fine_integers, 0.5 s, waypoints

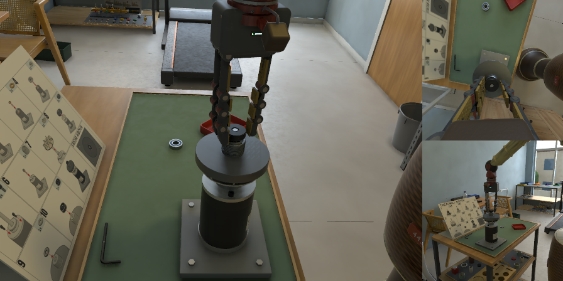R 595 -96 269, 0 0 -100, -100 -1 0, 37. Base. Camera 790 340 568, -27 -77 -57, -95 29 6
59544,-9572,26888,-22294,22082,-43,3749,0,0,0

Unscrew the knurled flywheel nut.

59563,-9543,26925,-22301,22090,-29,115,17,-8,0
